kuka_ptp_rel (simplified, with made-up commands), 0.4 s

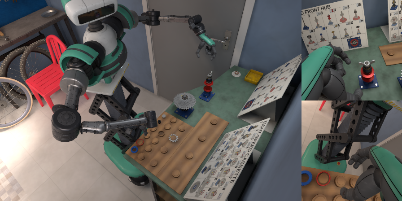R joints 91 76 -116 115 118 -75 -108, 268 -259 118, -1 1 -100, -72 69 1, 54, tips 15 12 125, 24 81 126, 6 81 125, -10 40 66, -22 39 60. L joints 45 59 -39 101 79 -60 25, 525 213 251, -8 -42 -90, -98 19 -1, 40, tips 15 -9 117, 15 -85 118, 6 -43 75, -9 -40 66, -21 -39 60. Torso joints 382. Base. Camera 567 -792 995, -26 62 -74, 95 28 -10

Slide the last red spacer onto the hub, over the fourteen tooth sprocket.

R: PTP_REL {A1 -5.47, A2 1.70, A3 -3.04, A4 -3.04, A5 -2.29, A6 6.54, A7 -4.72}
R: GRIP(53.6)
L: PTP_REL {A1 -0.04, A2 0.05, A3 0.02, A4 0.03, A5 0.04, A6 0.03, A7 -0.02}
L: GRIP(40.2)
